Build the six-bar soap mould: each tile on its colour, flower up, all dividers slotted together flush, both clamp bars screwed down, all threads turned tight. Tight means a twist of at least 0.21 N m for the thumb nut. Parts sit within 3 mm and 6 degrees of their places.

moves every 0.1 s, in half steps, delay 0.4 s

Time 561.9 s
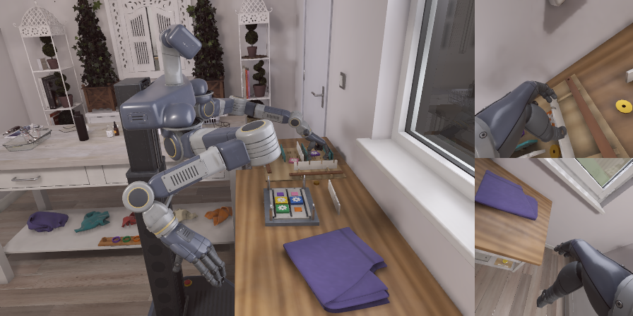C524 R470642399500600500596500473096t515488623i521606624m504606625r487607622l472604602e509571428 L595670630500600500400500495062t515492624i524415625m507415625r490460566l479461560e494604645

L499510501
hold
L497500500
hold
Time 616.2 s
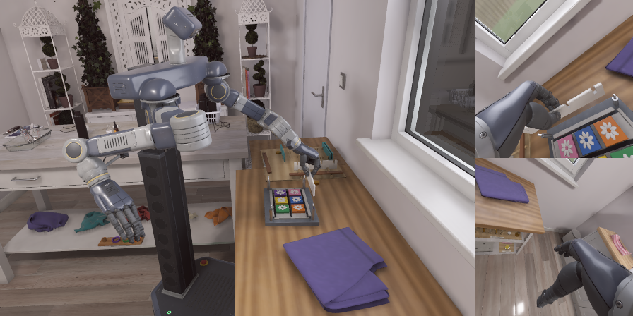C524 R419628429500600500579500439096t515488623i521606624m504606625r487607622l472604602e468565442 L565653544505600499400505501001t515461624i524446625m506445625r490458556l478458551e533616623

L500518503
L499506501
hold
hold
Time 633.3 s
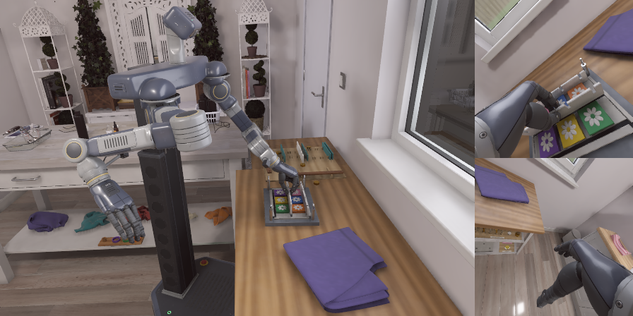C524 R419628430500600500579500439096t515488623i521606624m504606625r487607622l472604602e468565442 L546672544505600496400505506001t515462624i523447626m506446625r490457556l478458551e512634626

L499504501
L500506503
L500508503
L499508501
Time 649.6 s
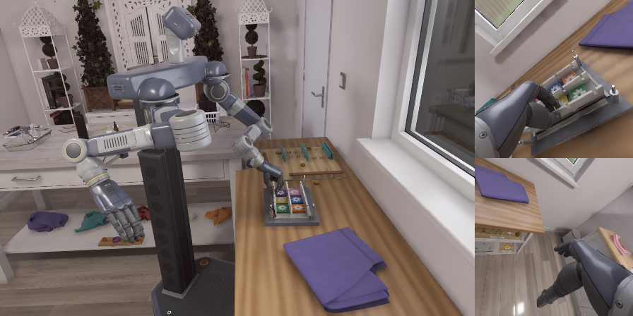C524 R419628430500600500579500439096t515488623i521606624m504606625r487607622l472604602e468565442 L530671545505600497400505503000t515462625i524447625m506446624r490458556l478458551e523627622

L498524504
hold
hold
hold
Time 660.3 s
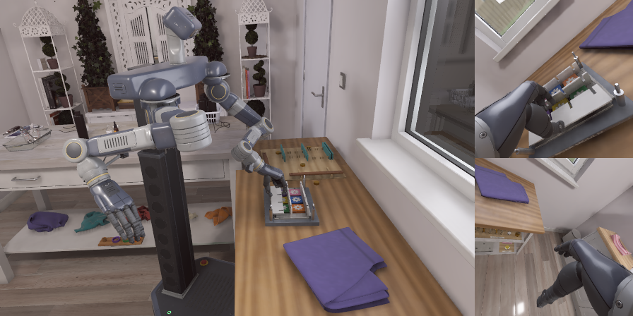C524 R419628430500600500579500439096t515488623i521606624m504606625r487607622l472604602e468565442 L533673545514599498401514506024t515481625i515426625m506456574r490460566l479461560e524627622

L498508504
L497508503
L499506501
L500504503
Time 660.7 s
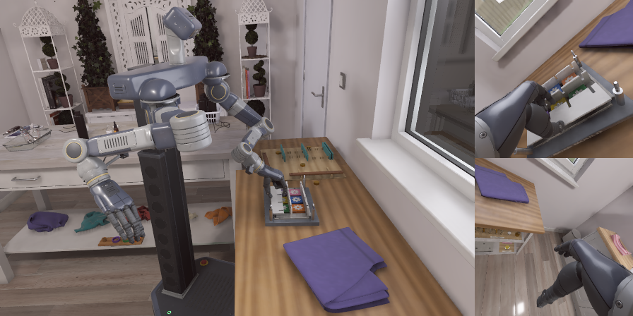C524 R419628429500600500579500439096t515488623i521606624m504606625r487607622l472604602e468566442 L534675544514599498401514506024t515481625i515426625m506456574r490460566l479461560e524627622

L500504503
L500504503
L499504501
L499504501
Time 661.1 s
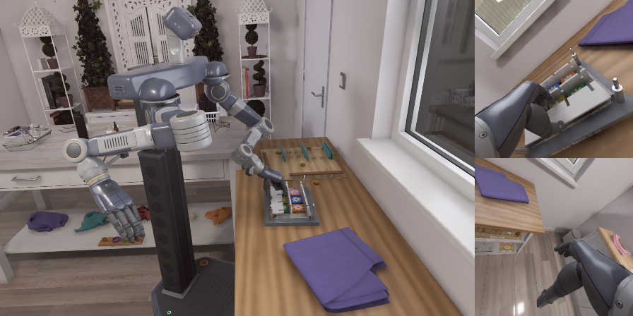C524 R419628430500600500579500439096t515488623i521606624m504606625r487607622l472604602e468566442 L533677544514599498401514506024t515481625i515426625m506456574r490460566l479461560e524627622

L499504501
hold
hold
hold
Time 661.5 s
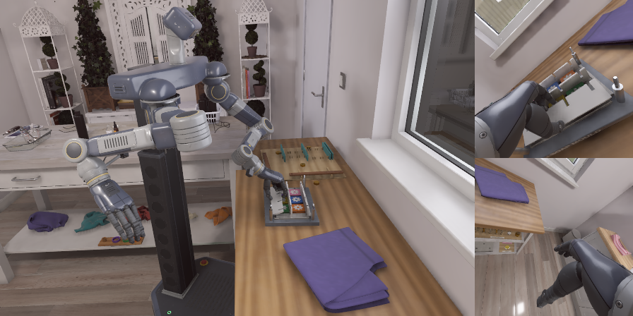C524 R419628430500600500579500439096t515488623i521606624m504606625r487607622l472604602e468566442 L533678545514599498401514506024t515481625i515426625m506456574r490460566l479461560e523627622

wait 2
L500500503501500501500t500497500i500501500
L500498503t500493499i500506499m500500498r500500498l500499498
L500498503500500503500t501490499i501509499m500500497r500500497l501500497
Lt501491498i501508499m500500497r500500497l501500497
Lt501492498i501506499m500500497r500500497l501499497
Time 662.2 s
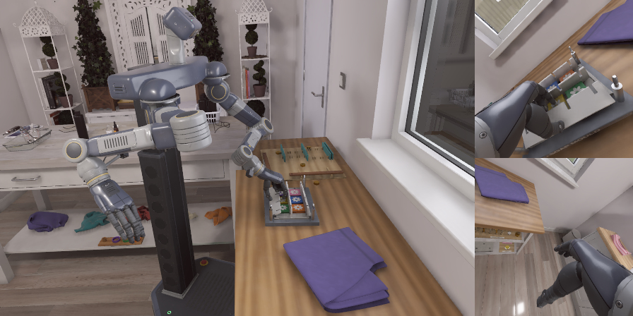C524 R419628430500600500579500439096t515488623i521606624m504606625r487607622l472604602e468566442 L533678544514599498401514506025t515481625i515426625m506456574r490460566l479461560e523627622

L501500501t499503501i499496501m500500502r500500502l500500502
Lt499505501i499494501r500500502l500500502
Lt499506501m500500502
Lt500504500i500498500m500500502r500500501l500500501
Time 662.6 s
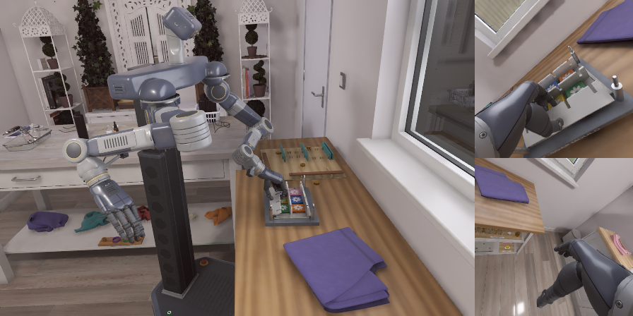C524 R419628430500600500579500439096t515488623i521606624m504606625r487607622l472604602e468566442 L533678545512599499401512506015t515475624i516433624m507456572r490460564l479461557e523627622

Ll500500501
Lt500500501i500501500
Lt500498500
hold
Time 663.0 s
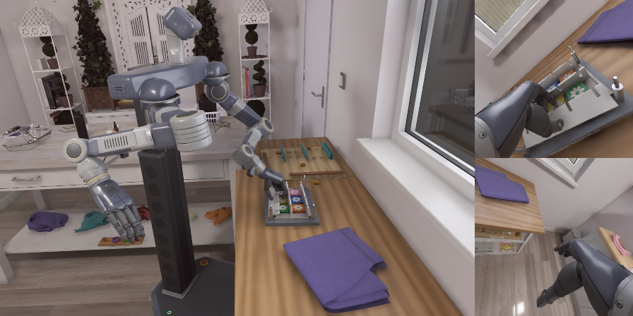C524 R419628429500600500579500439096t515488623i521606624m504606625r487607622l472604602e468566442 L534678544512599499401512506021t515479624i515428625m507457573r490460565l479461559e523627622

hold
hold
Lt500499500
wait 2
L494494503t500509500i500491500
L487492504t500519499i500484500
L481496503499498499500t500516500
L480500502500498497500t500509500
L480502502502500496500t500501500
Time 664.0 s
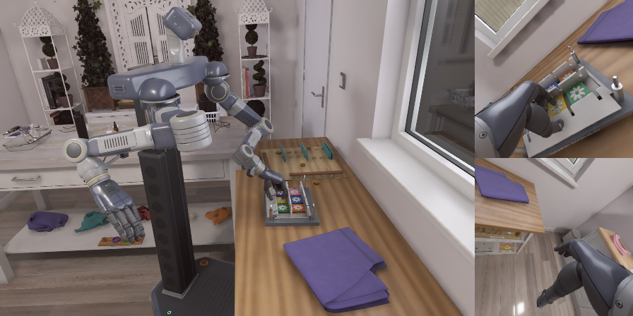C524 R419628430500600500579500439096t515488623i521606624m504606625r487607622l472604602e468566442 L533678544512599499401512506020t515478624i515429625m507457574r490460566l479461559e523627622

L484502504502500496500
L491500502
L497500503499500499500
L500502503499500496500
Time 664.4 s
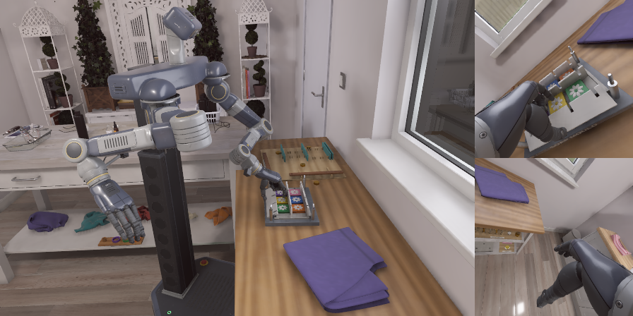C524 R419628430500600500579500439096t515488623i521606624m504606625r487607622l472604602e468566442 L530677545513599499401513505044t515494624i515414625m507457575r490460566l479461559e522628621

L500504503499500493500
L499506501500500492500
L499508501499500490500
L499508501499500490500
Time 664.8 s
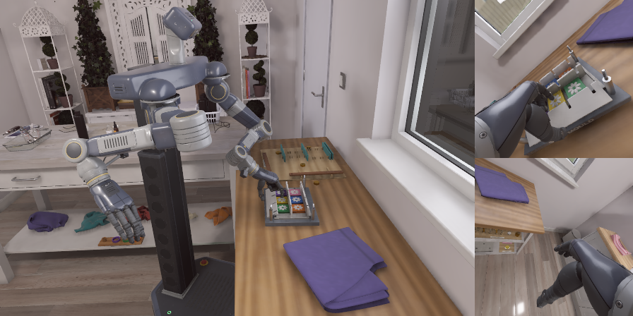C524 R419628429500600500579500439096t515488623i521606624m504606625r487607622l472604602e468566442 L528678545515599499401515505044t515494624i515413625m507457575r490460566l479461559e522629620

L500508503499500490500
L500506503499500493500
L500502503499500496500
L500502503
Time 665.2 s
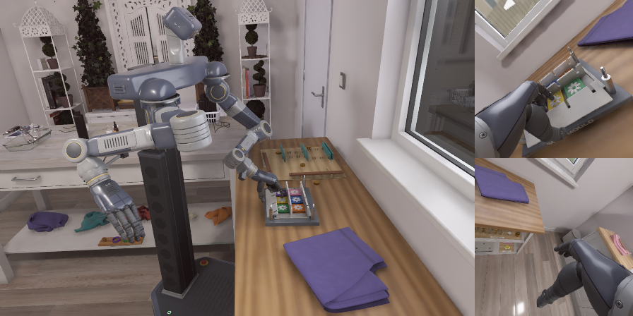C524 R419628429500600500579500439096t515488623i521606624m504606625r487607622l472604602e468566442 L529679545522597499403522505044t515493624i515413625m507457575r490460566l479461559e521630618

hold
hold
hold
hold
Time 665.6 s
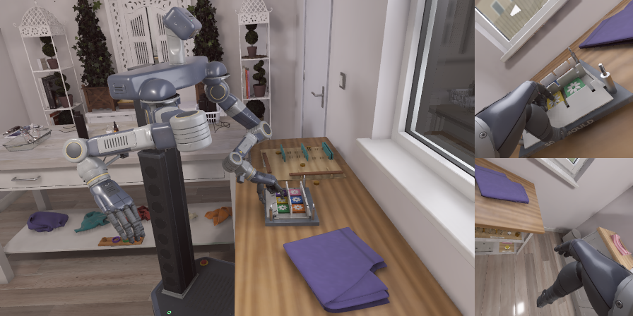C524 R419628430500600500579500439096t515488623i521606624m504606625r487607622l472604602e468566442 L529680545527596498404527505044t515493624i515413625m507457575r490460566l479461559e521630618

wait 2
L501498501t500495500i500505500
L504496502
L506496503t500499500i500505500e507492496
L507496502t500499500i500501500
L507496502t500495500i500505500m500500499r500499499l500500499
L507496502t501490500i501508500m500500497r500500497l500500497
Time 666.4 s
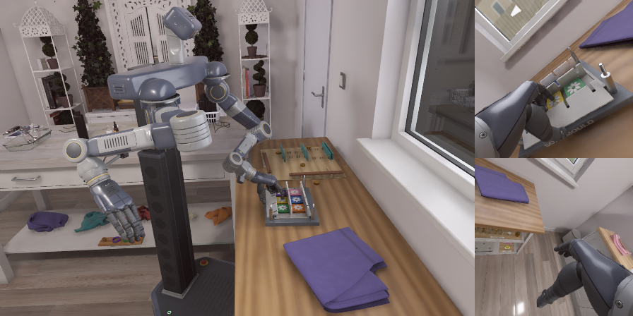C524 R419628430500600500579500439096t515488623i521606624m504606625r487607622l472604602e468566442 L529680545527596498404527505042t515493624i515416625m507457575r490460566l479461559e521630618

L506496503500500497500t501490500i501509500l501500497
L504498502t501491499i500507499m500500497r500500497
Lt500499500i499496500m500500502r500500502l500500502
L503500503l500500502
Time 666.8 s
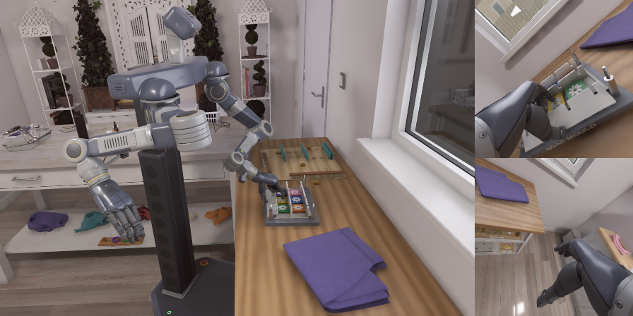C524 R419628429500600500579500439096t515488623i521606624m504606625r487607622l472604602e468565442 L531680545527596498404527505036t515490624i515420625m507457574r490460565l479461559e522629618

hold
Lr499500502l500500501
Ll500500501
hold
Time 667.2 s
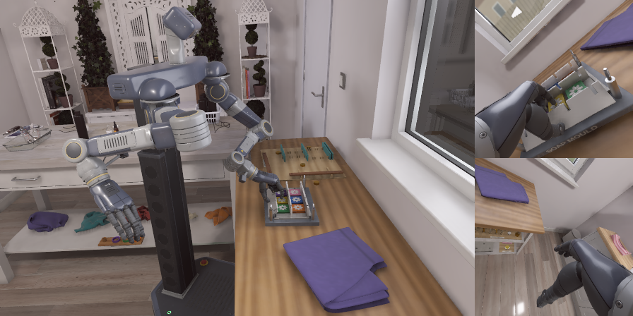C524 R419628430500600500579500439096t515488623i521606624m504606625r487607622l472604602e468565442 L532679545528596499404528505031t515486624i515423625m507457573r491460564l479461558e523629618

hold
Lt500498500
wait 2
L497502503t500491500i500505500
L494502503500500497500t500489500
L493502501499500496500i500505500
L494502503499500496500t500495500i500505500
L496502504499500496500t500495500i500505500
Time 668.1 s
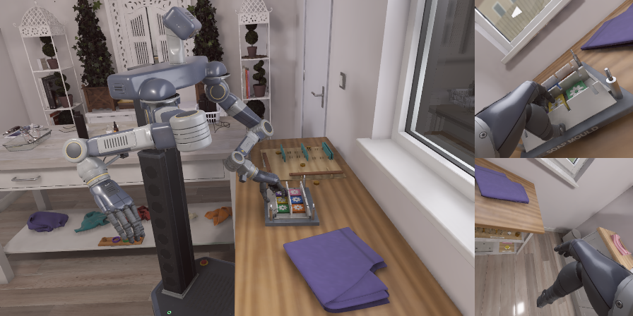C524 R419628430500600500579500439096t515488623i521606624m504606625r487607622l472604602e468565442 L532679545528596499404528505032t515486624i515421625m507457574r490460566l479461559e523629618

L494502503500498494500t500499500i500501500
L494502503t500494499i500505499m500500499r500499499l500500499
L496502501500500497500t501490498i501509498m500500497r500500497l501500497
hold
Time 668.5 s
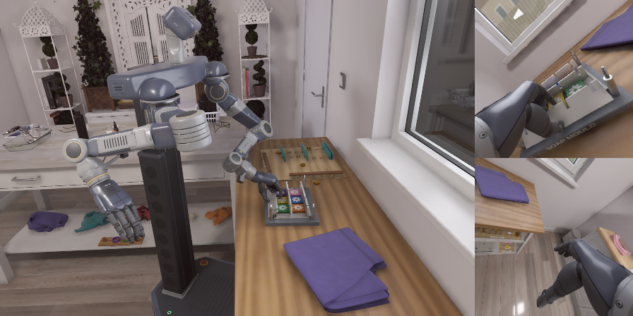C524 R419628429500600500579500439096t515488623i521606624m504606625r487607622l472604602e468565442 L530679545530596498405530505023t515480625i515428625m507457574r490460566l479461559e522629617

Lt501491498m500500497r500500497
Lt500494499i500502500m500500497r500500497l501500498
Lm500500497l500500498
Lm500500497r500500497l500500498
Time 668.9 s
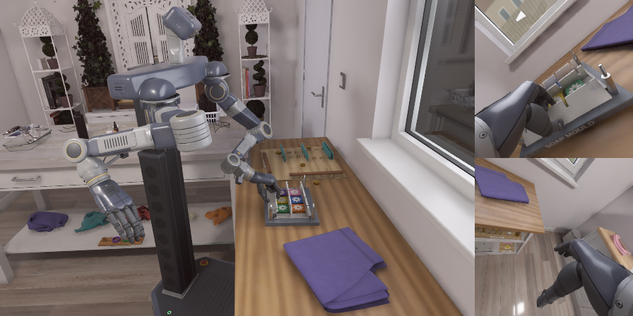C524 R419628429500600500579500439096t515488623i521606624m504606625r487607622l472604602e468565442 L529680545532595499405532505015t515475624i516435624m507457572r490460564l479461558e521630616

Lt500496499i500501500m500500497l500499498
Lt500498500i500499500m500499498r500499498
Lt500499500i500498500m500499500r500498500l500499500
Li499497500m500500502l500500501
Lt500499500m499500503r500500502l500500502
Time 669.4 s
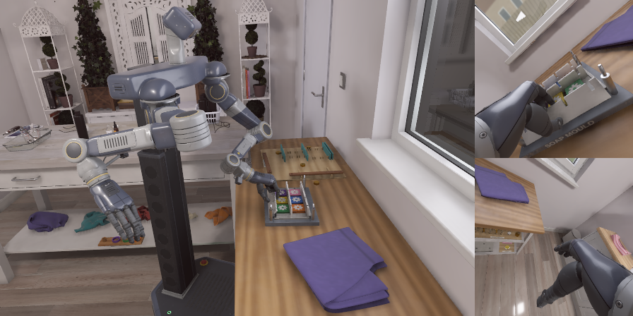C524 R419628429500600500579500439096t515488623i521606624m504606625r487607622l472604602e468565442 L529679545532595499405532505012t515474624i516437624m507457568r490460560l479461555e521630616

Lt500500501i500498501m499501503r500500502l501501502
Lt500501500i500497501m500500506r500501505l501501505
Lm500500505r500501505
Lm500500503r500501503l500501502
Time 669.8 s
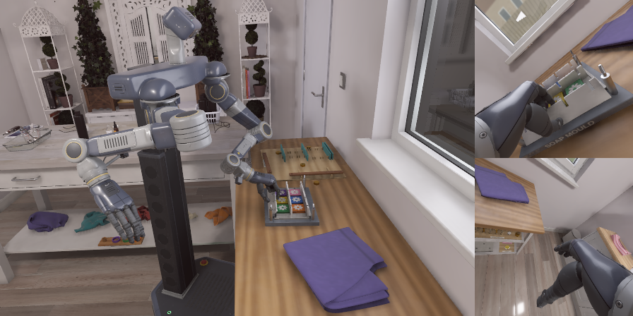C524 R419628430500600500579500439096t515488623i521606624m504606625r487607622l472604602e468565442 L529679545532595499405532505014t515474624i515434624m507456568r490459560l478460555e521630616

Lm500500502r500500501l500500501
Lm500500501
hold
Lt500499501
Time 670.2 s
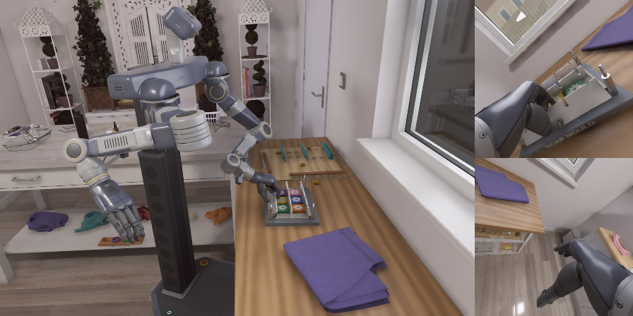C524 R419628430500600500579500439096t515488623i521606624m504606625r487607622l472604602e468565442 L529679545532595499405532504017t515475624i515431625m506457573r490460565l479461559e521630616

hold
hold
L500500503
hold
hold
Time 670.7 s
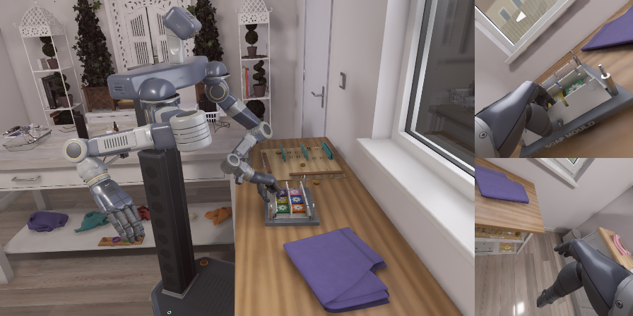C524 R419628430500600500579500439096t515488623i521606624m504606625r487607622l472604602e468565442 L529679545532595499405532505017t515476624i515431625m506457574r490460566l479461560e521630616

hold
L497500503500500497500t500494499i500505500
L494500503499500496500
L491498502499500496500i500505500
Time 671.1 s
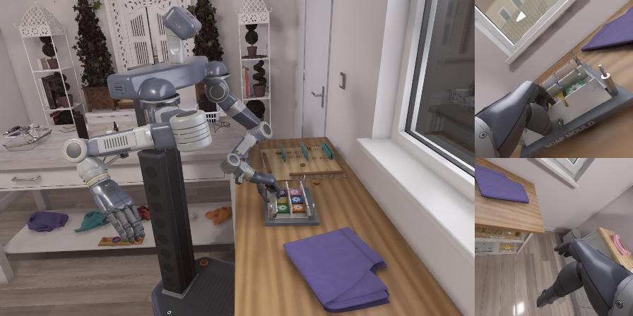C524 R419628429500600500579500439096t515488623i521606624m504606625r487607622l472604602e468565442 L529679545532595499405532505016t515475625i515431625m506457574r490460566l479461560e521630616

L489496502499500493500t500496499i500503499
L489498502499500493500t501493498i501507498m500500497r500500498l500500498
L491498502500500494500t501493498r500500497l501500497
Lt501493498i501506498m500500497
